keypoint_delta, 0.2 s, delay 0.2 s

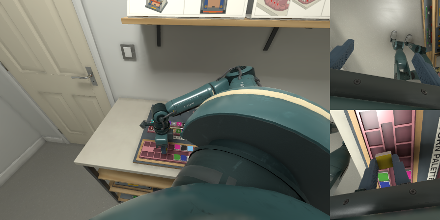R -3 527 326, 7 99 -10, 8 10 99, 27. L -466 233 -161, 0 100 0, 62 0 79, 110. Base. Head -52 41. Camera 590, 0 66 75, 100 0 0

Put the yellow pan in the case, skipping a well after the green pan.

R497504483502502525500497471 L500500500 B500500500
